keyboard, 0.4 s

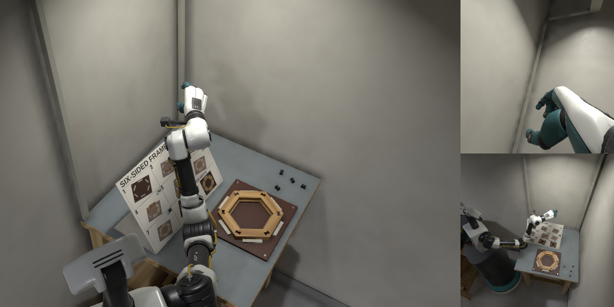R -91 954 1228, -37 53 77, 20 -76 62, 28, tips 15 17 124, 15 77 125, 6 43 74, -10 41 66, -21 39 59. Base. Camera 1390, 5 70 71, 100 -7 0

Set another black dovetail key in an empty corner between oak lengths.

> d1 B -52 -69 4.1
